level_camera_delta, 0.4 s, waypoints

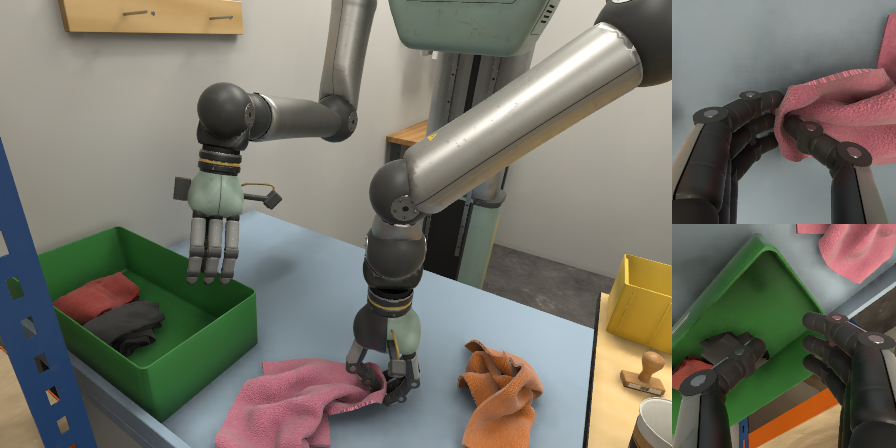R -177 342 525, -12 95 -28, 37 -21 -90, 34, tips 0 -26 145, 23 25 146, 0 25 147, -23 25 147. L 92 480 443, 2 100 0, -100 2 5, 5, tips 0 9 142, 23 -9 145, 0 -14 146, -23 -10 145. Base. Camera 506, 2 44 90, 100 -5 0

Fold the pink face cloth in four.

R500500500500500500501t500500500i500500500m500499500r500500500 L513480507500496503495t500492496i500504499m500507498r500503499 B500500500
